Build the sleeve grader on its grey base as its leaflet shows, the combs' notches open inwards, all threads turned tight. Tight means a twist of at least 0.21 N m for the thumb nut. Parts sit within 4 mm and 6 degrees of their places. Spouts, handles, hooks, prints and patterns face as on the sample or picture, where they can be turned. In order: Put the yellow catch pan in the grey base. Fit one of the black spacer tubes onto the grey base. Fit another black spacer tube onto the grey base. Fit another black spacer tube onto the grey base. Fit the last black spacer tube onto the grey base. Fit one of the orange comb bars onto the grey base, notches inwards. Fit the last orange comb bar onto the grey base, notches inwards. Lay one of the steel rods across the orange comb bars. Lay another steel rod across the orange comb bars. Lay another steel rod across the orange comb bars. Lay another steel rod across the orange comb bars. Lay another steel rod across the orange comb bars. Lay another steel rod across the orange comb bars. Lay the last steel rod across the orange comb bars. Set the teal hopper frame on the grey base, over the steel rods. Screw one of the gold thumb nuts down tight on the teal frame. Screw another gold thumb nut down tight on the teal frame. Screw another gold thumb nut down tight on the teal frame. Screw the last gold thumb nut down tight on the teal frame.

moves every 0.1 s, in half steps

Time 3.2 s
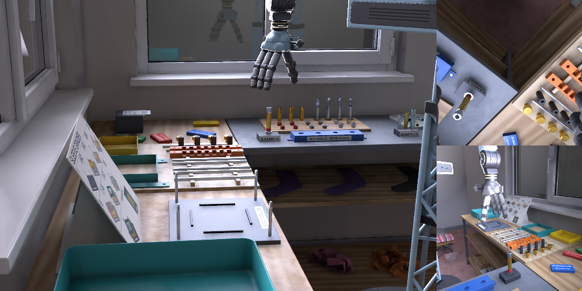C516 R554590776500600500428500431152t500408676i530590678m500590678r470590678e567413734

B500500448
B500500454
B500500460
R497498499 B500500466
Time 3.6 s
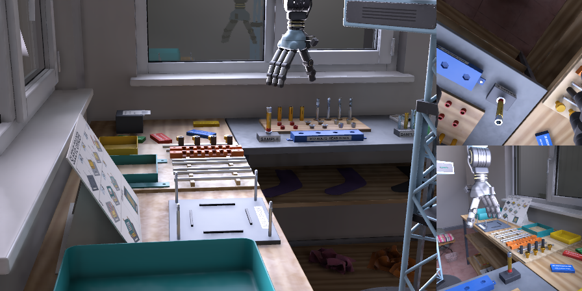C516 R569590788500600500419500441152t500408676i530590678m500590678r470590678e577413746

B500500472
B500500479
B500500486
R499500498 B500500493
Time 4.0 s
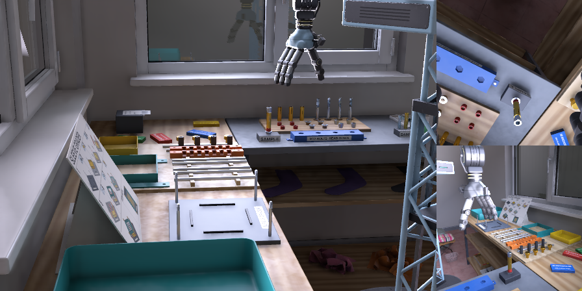C516 R576589792500600500416500445152t500408676i530590678m500590678r470590678e583412750

B506500498
B518500500
B534500501
B548500501
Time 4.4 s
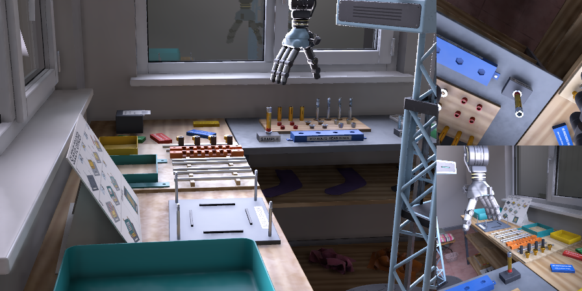C516 R571589800500600501416500445152t500408676i530590678m500590678r470590678e580412756

B556500501
B558500500
B554500500
B545500500
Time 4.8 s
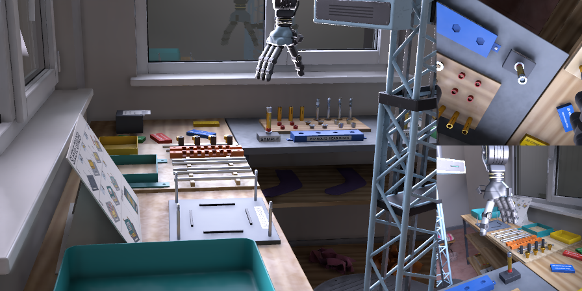C516 R559590819500600500416500445152t500408676i530590678m500590678r470590678e567412775

B531500500
B515500501
B503500507
B499500518
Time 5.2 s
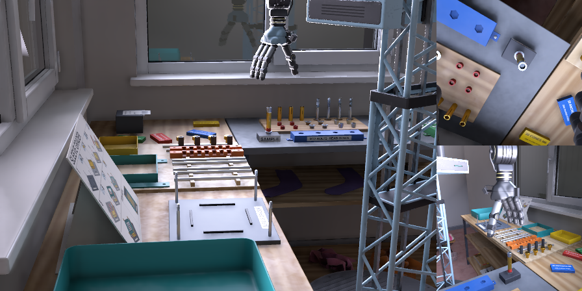C516 R555589823500600500417500444152t500408676i530590678m500590678r470590678e562413781

B499500531
R496502500 B500500544
B500500555
B500500564
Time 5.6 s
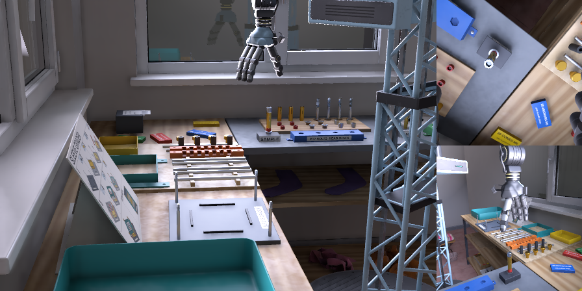C516 R541590813500600500423500436152t500408676i530590678m500590678r470590678e553413772

R499498498 B500500570
B500500575
B500500577
R499500498 B500500576
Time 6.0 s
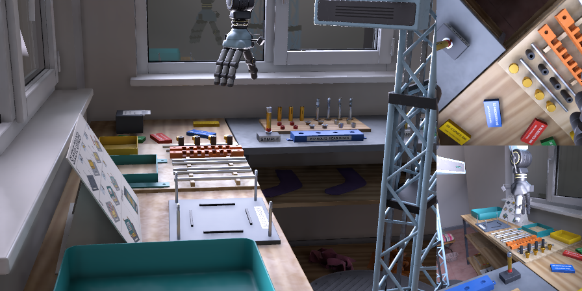C516 R516589787500600500440500420152t500408676i530590678m500590678r470590678e538412753

B500500573
B500500567
R501500502 B500500559
B500500549
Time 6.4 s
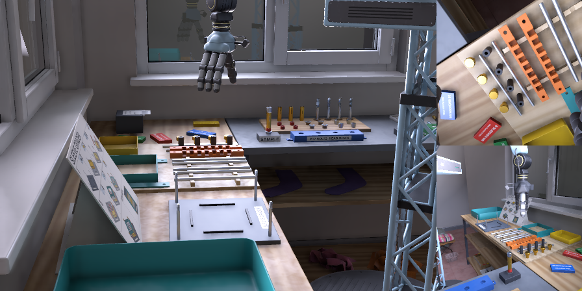C516 R501589763500600500456500410152t500408676i530590678m500590678r470590678e529413733

R502500504 B500500538
B500500525
B500500512
R502500504
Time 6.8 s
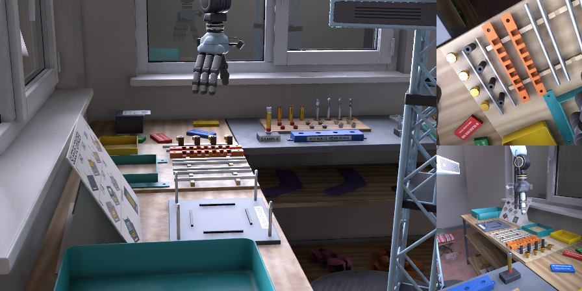C516 R497589755500600500461500408152t500408676i530590678m500590678r470590678e526413724

hold
hold
hold
R487488501500506500500
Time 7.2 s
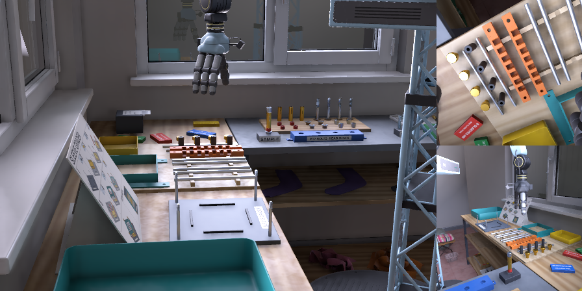C516 R497590755500600500461500408152t500408676i530590678m500590678r470590678e526413725

R470478501500512500500
R440468501500524500500
R415466498500534500500
R394462500500542500500e470522421
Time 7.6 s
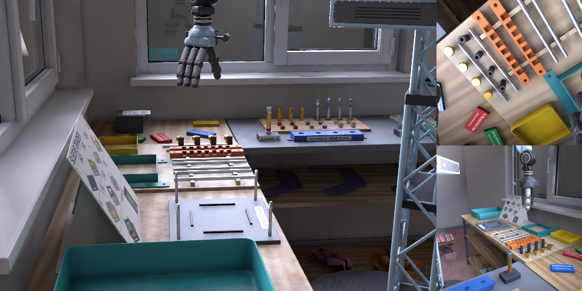C516 R483583756500600500444500417152t500408676i530590678m500590678r470590678e524413716

R388462500500544500500
R385464499500544500500
R386464501502544499500
R387464503503544501500e472546451
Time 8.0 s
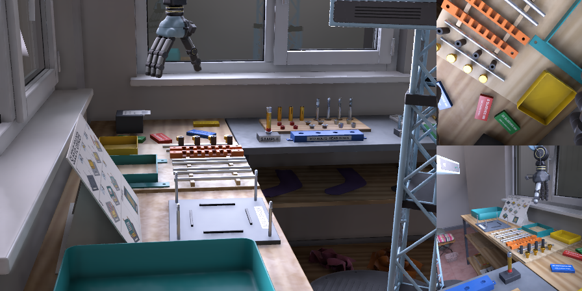C516 R463576756500600500424500435152t500408676i530590678m500590678r470590678e518420703

R385462499501544502500e472548457
R387462498501546502500
R388462500501546502500
R391466503501544502500
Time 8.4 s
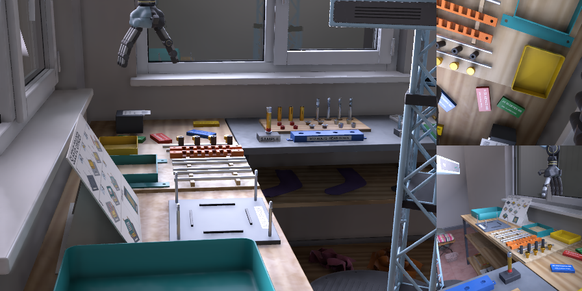C516 R437567755500600501406501467152t500408676i530590678m500590678r470590678e512430696

R399468502501540502500
R423480501501530502500e477550503
R449492501499520503500e484540502
R476500503499510503500e491522504
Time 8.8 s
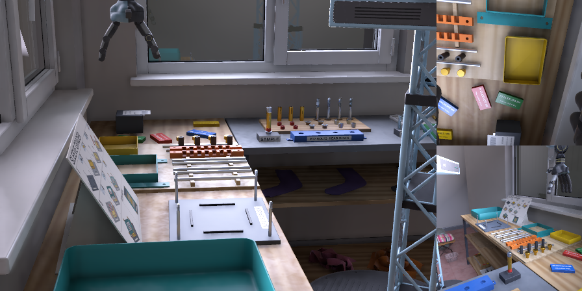C516 R423564755500600501401501486152t500408676i530590678m500590678r470590678e507441696

Re497506503
hold
hold
R500500500500500500500
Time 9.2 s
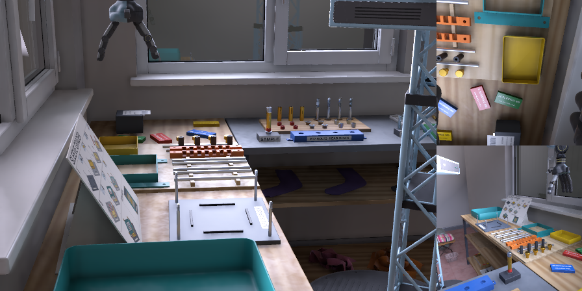C516 R423564756500600500401500486152t500408676i530590678m500590678r470590678e507442696

hold
hold
hold
R501508502e500506500
R501518502e500516500
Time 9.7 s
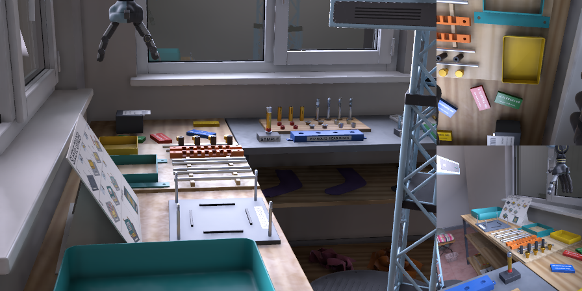C516 R423565756500600500401500486152t500408676i530590678m500590678r470590678e507442696

R500528500e500528500
R500536500e502534499
R502542499e500540500
R502552499e499546503
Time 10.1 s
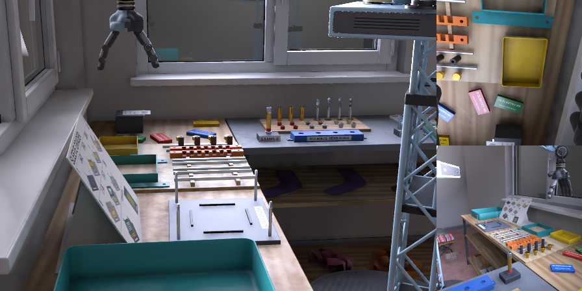C516 R423572756500600500401500486152t500408676i530590678m500590678r470590678e506449697

R500552500e498548501
R500546500e500544500
R500538500e500540500
R500538500e502540499
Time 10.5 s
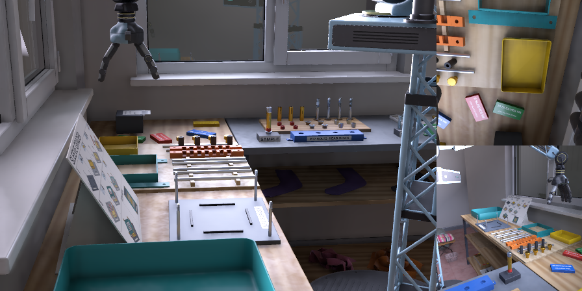C516 R423582756500600500401500486152t500408676i530590678m500590678r470590678e506458697

R501540502e500542500
R501544502e500544500
R500542500e500542500
R500540500e500540500
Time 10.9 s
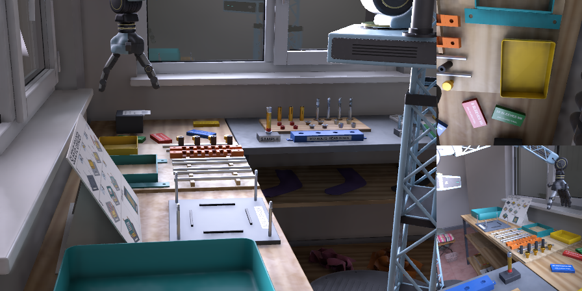C516 R422591756500600500401500486152t500408676i530590678m500590678r470590678e506467697

R500540500e500540500
R502542499e500540500
R500540500e500540500
R500536500e502538499
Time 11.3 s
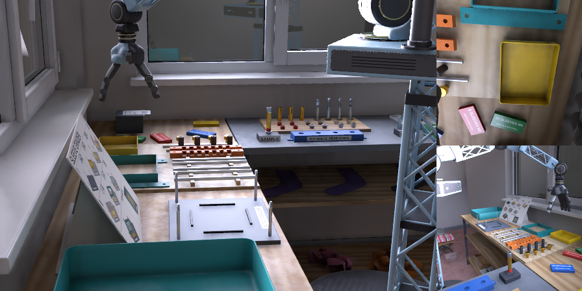C516 R422599756500600500401500486152t500408676i530590678m500590678r470590678e506475697

R501540502e502542499
R500544500e500544500
R500544500e500544500
R500542500e500542500
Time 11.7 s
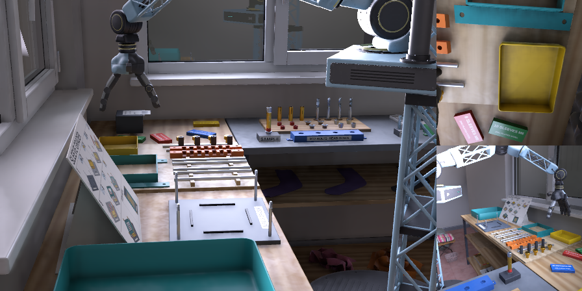C516 R422608756500600500401500486152t500408676i530590678m500590678r470590678e506484697

R503540501e502542499
R500544500e500544500
R500544500e500544500
R500542500e500542500
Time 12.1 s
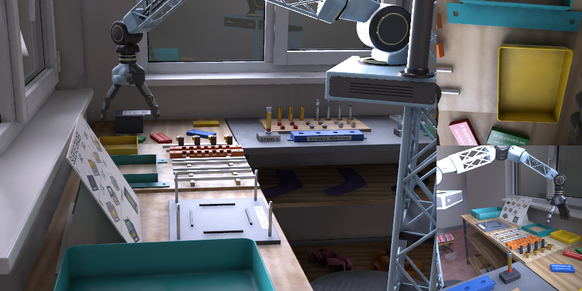C516 R422617756500600500401500486152t500408676i530590678m500590678r470590678e506493697

R500540500e500542500
R500542500e500542500
R500542500e500542500
R500542500e500542500
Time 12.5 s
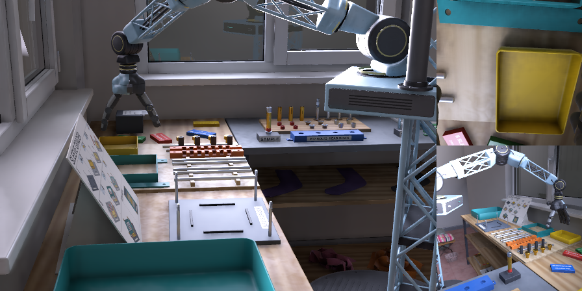C516 R422625756500600500401500486152t500408676i530590678m500590678r470590678e506501697

R502538499e502540499
R500532500e503538497
R501522502e503528497
R500512500e502516499
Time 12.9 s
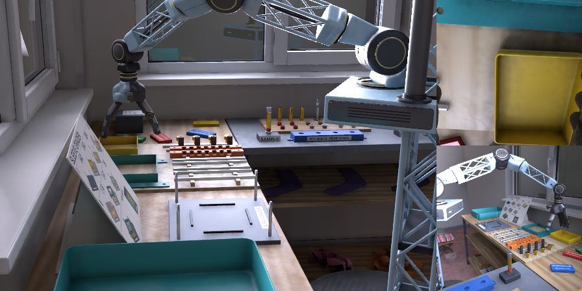C516 R423631756500600501401500486152t500408676i530590678m500590678r470590678e507509696

R500504500
hold
hold
hold
R492498507
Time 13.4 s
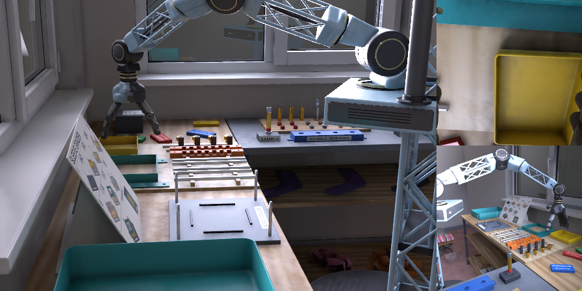C516 R423631756500600500401500486152t500408676i530590678m500590678r470590678e507509697

R483494516
R471490520
R466492518
R460498512
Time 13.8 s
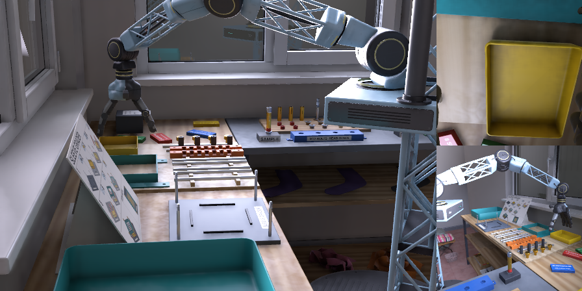C516 R418630759500600500401500486152t500408676i530590678m500590678r470590678e505513701

R457506507
R462510502
R468508502
R484504502
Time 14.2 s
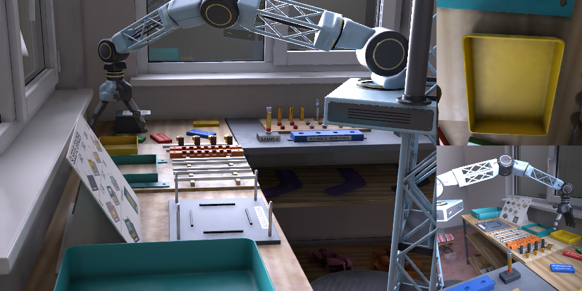C516 R410631760500600501401501486152t500408676i530590678m500590678r470590678e503521705

hold
hold
R500500500501498502500
hold
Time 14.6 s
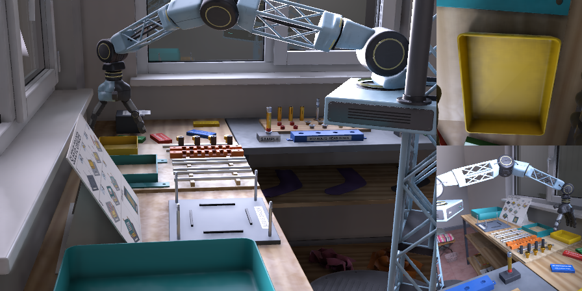C516 R409631760500600501401500486152t500408676i530590678m500590678r470590678e503521706

hold
R499512509
R499528520
R500554528
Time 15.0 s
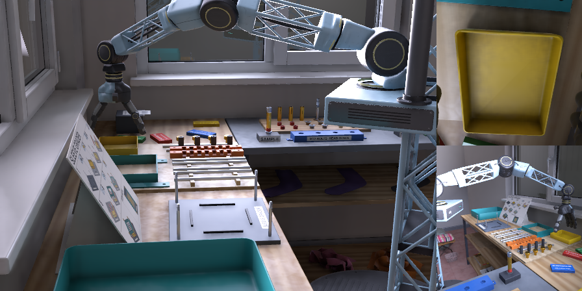C516 R409633762500600501401500485152t500408676i530590678m500590678r470590678e502523707

R500570526e489552522
R499566518e491550515
R498548505
R500524500
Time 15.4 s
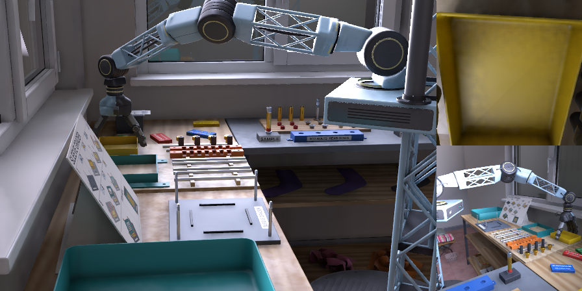C516 R409646765500600501401500485152t500408676i530590678m500590678r470590678e501532711

R500508500501500502500
hold
hold
hold
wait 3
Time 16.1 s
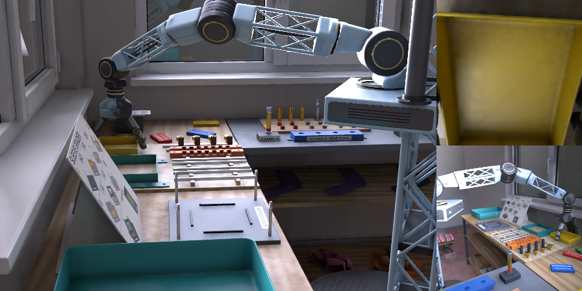C516 R409647765499600501401499485152t500408676i530590678m500590678r470590678e501533710

hold
Rt500503500i500497500m500497500r500497500
Rt500507500i500493500m500493500r500493500
Rt500509500i500490500m500490500r500490500
Rt500510500i500490500m500490500r500490500
Rt500509499i500490499m500490499r500490499
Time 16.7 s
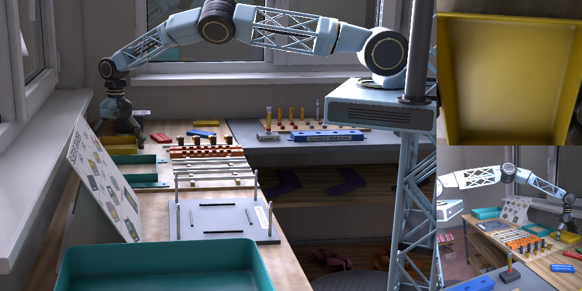C516 R409647765499600501401499485140t500417676i530580679m500580679r470580679e501533710

R500498500t500496500i500499500m500499500r500494500
Rt500501502r500501501
Rt500507503i500500501m500500501r500501501
Rt500513503i500496501m500496501r500499501
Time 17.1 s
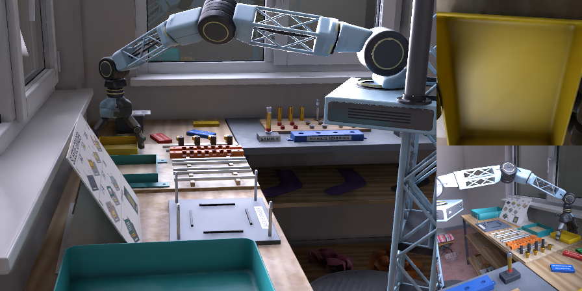C516 R409647765499600501401499485140t500416677i530579678m500579678r470579678e501533710

Rt500510503r500497501
Rt500510502i500492501m500493501r500493501
Rm500492502
hold
Rm500493501r500495501
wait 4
